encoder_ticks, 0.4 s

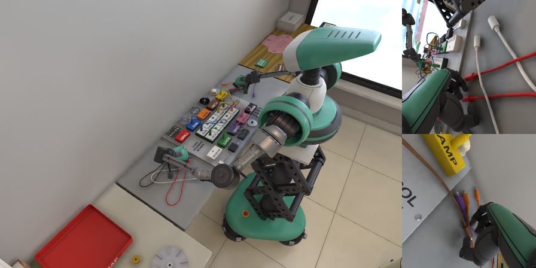R joints 15 60 -37 108 10 -62 38, 468 -373 825, 3 -44 -90, 100 5 1, 13, tips 17 27 107, 17 67 108, 6 43 74, -10 40 66, -21 39 60. L joints 27 51 -28 70 100 -87 -139, 446 340 819, 35 -24 -91, 58 82 0, 17, tips 17 -25 106, 17 -69 108, 6 -44 74, -10 -40 66, -22 -39 60. Torso joints 317. Base. Camera -98 951 1942, 37 -55 -75, -83 -56 0
2219,2731,1621,3273,2164,1338,2478,13,17,27,107,17,67,108,6,43,74,-10,40,66,-21,39,60,2359,2632,1734,2842,3184,1059,471,17,17,-25,106,17,-69,108,6,-44,74,-10,-40,66,-22,-39,60,317,0,0,2048

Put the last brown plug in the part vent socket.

2197,2744,1624,3289,2154,1341,2497,13,17,27,107,17,67,108,6,43,74,-10,40,66,-21,39,59,2360,2632,1733,2842,3183,1059,471,17,17,-24,107,17,-69,108,6,-44,74,-10,-40,66,-21,-39,60,317,0,0,2048
